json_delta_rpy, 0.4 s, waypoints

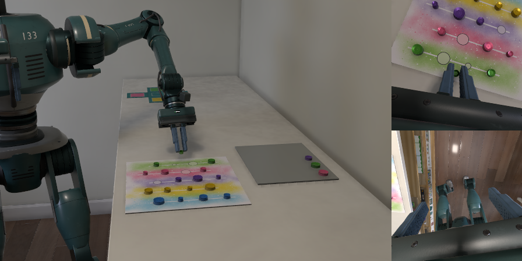R 347 -61 281, 0 0 -100, 0 -100 0, 110. L 251 435 46, 56 -11 -82, -22 -98 -2, 12. Base. Camera 1334 -53 510, -85 42 -33, 45 90 0

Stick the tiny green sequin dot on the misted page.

{"right": {"position": {"x": 0.2, "y": 0.0, "z": 0.2}}, "left": {"position": {"x": -8.0, "y": -23.6, "z": -5.3}, "rotation": {"roll": -0.2, "pitch": 0.2, "yaw": -3.8}, "grip": 0.07}}
